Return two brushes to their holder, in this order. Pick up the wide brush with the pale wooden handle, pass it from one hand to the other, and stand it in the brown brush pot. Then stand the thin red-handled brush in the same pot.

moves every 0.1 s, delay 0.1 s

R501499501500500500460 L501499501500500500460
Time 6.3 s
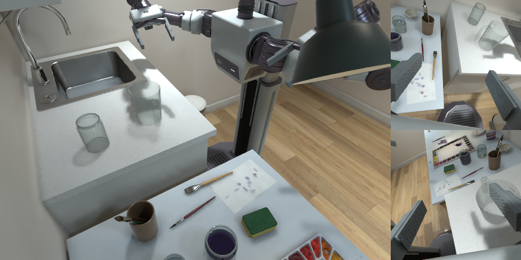C543 R467588458539549422409510461104e433590562 L560590406418554482473490596104e658602429

R501500500500501499460 L501500498500500500460
R501501497501502498460 L500502493500500500460
R501503492503503495460 L499506482499499500460
R502505486506505492460 L498510470499499500460
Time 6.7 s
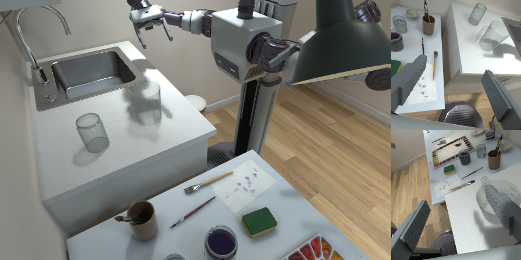C543 R467588457539549422408512462085e433590562 L560591404418554482473490596085e658602428

R503507480508508489461 L496516459499498499460e494500485
R504508475510510488500 L493520452499498499464e496495489
R504509474510510486500 L489526450499497499500e496496487
R504509474510511486500 L485530452499497499500e491501480
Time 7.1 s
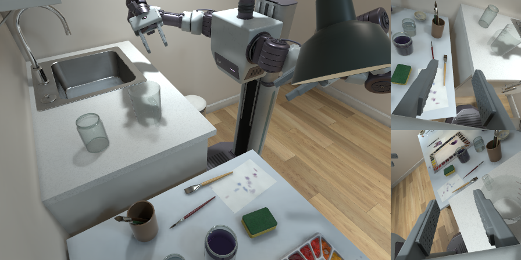C543 R468592447538552424409534477045e432589550 L557600384419554480471492595045e655601422

R503509474510511486500 L480533459498497499500e489507474
R503508474510511486500 L475536464
R504509475510511485500 L471540470499497499500
R504509475510511486500 L468542477499497499500
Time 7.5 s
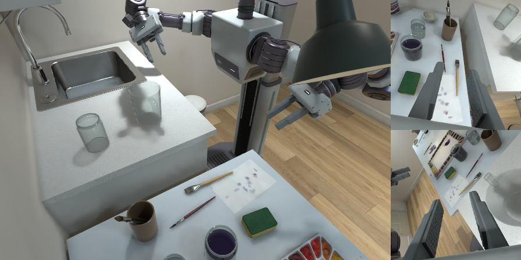C543 R469595437538555426415552495042e432589541 L548613369420555478469493595036e652604414

R504509475510511486500 L466543483
R504508475510510486500 L464543488498498500500
R504508475510510486500e506492477 L464545492498497500500
R504509474510511485500e507491478 L463546496
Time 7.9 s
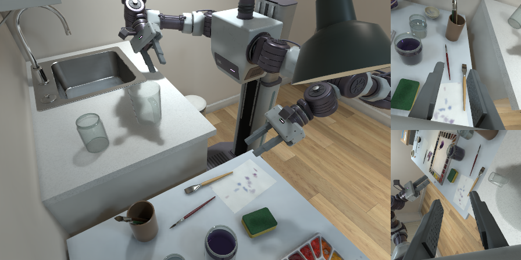C543 R470600424539558429430569518042e434588528 L532633362421556474465495594036e644606403

R504508475510511486500e508495475 L464546501499498499500
R504508475510511486500e509500471 L465545505499498499500
R504508474510511486500e510500471 L466546510499498500500
R504509474510511485500 L469547515499497500500
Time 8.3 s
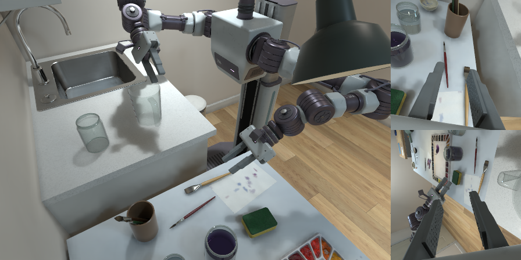C543 R471603415540560431447577536042e437586520 L519650362422557472463496593036e638606395

R504509475510511486500 L477545523498497499500
R505508475510511486500 L485541531498497499500
R505508475510511486500 L495533534499497499500
R505508475510511486500 L503525533499497499500e479497484
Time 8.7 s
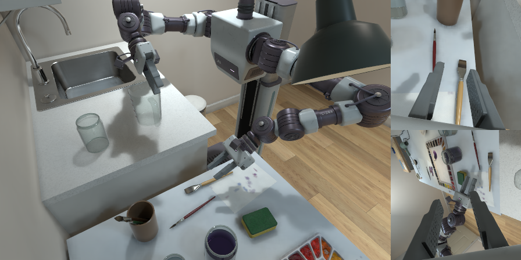C543 R473607403542561433470579553042e441586509 L511668372425557468460499592036e627605385

R504508475510511486500 L506515525499497500500e483497488
R504508474510511486500 L506509516
R505508474510511485500 L503502507500499500500
R505508474510511486500
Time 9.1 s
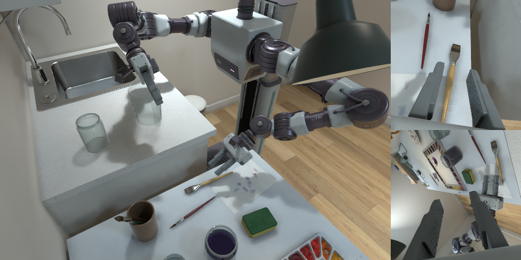C543 R474611392545562436495574567042e448585497 L513674380426557465457500590036e620605381

R504507478509510487500
R503505482507508490500 L500499502
R502503488505506493500
R502501493503503496500e513492490
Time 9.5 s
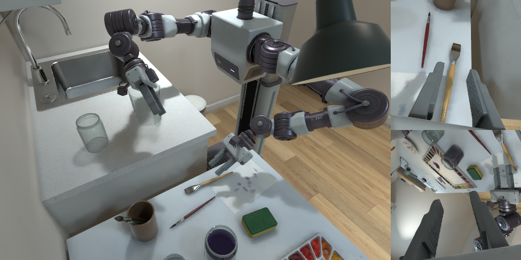C543 R475614382548561437517563575042e459582485 L513674380426558464457500590036e620605381

R501500498501502498500e506495496
hold
hold
hold
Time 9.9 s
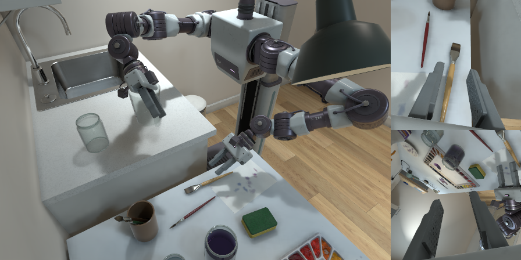C543 R475614381548561437520562576042e460581484 L513674380426558465457500590036e620605381

hold
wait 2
R502499504 L500499502
R502499505 L500498503
hold
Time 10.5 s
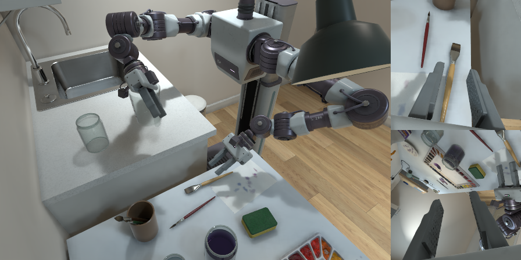C543 R476614382548561437520562576042e459582485 L513674380426558465457500590036e620605381

R501499503
hold
hold
L501505501500500500489
L501511501
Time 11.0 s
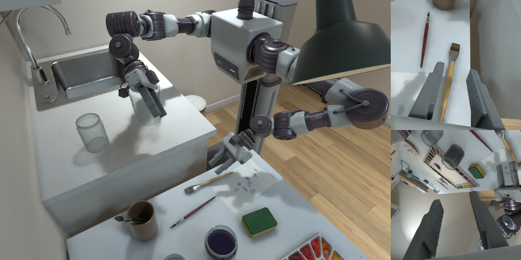C543 R476614382548561437520562576042e459582485 L513674381426558465457500590036e620605381

L501520500
L499526499499500501500
L497528499e473513489
L496525499e479514491
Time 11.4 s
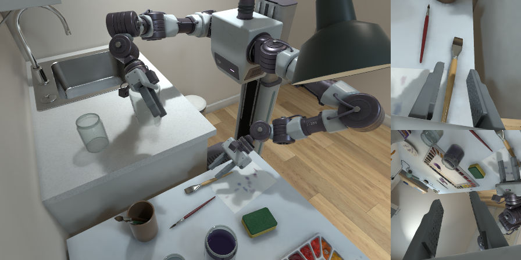C543 R476614382548561437520562576042e459582485 L513681380426557465457500590036e614607378

L497518500e488513496
L498510500e493509498
L500505501e497504499
R501499503
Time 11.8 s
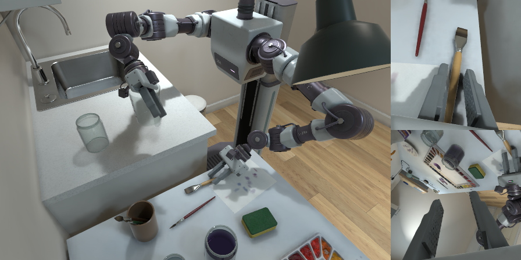C543 R476614382548561437520562576042e459582485 L511689379426557464457500590025e608612376

L500500501
hold
L500499502500500500475
hold
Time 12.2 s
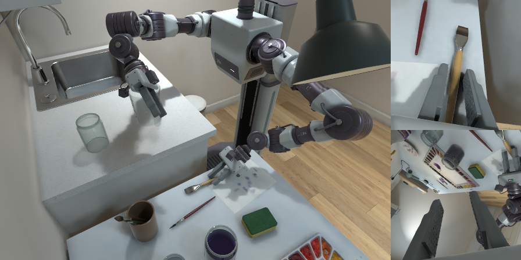C543 R476614382548561437520562576042e459582485 L511690379426557464457500590025e608612375

hold
hold
hold
hold
hold
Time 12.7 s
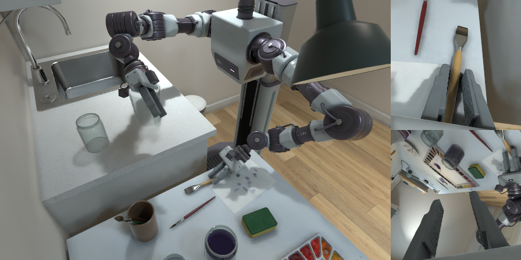C543 R476614382548561437520562576042e459582485 L511690379426557464457500590013e608612375

hold
hold
hold
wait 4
L500496501
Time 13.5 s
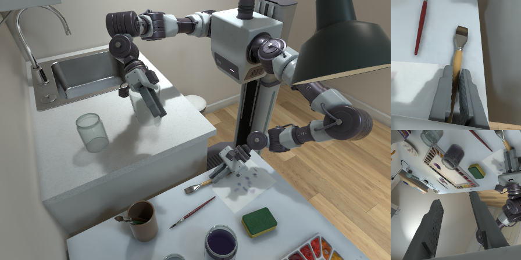C543 R476614382548561437520562576042e459582485 L511690379426557464457500590012e608612375

L500491500499501499500
L496482498498502499500
L491473496496504498500
L484463492492508497500
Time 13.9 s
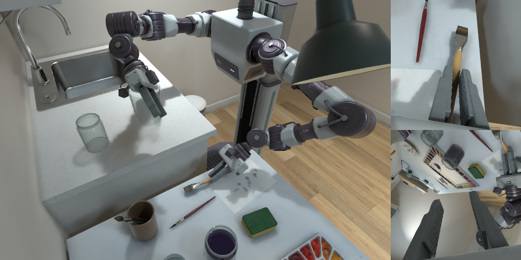C543 R476614382548561437520562576042e459582485 L510685378426557465458502591012e610610376

L478456488489510495500
L475452487487512494500
L474450487485513494500
L476449491485513493500
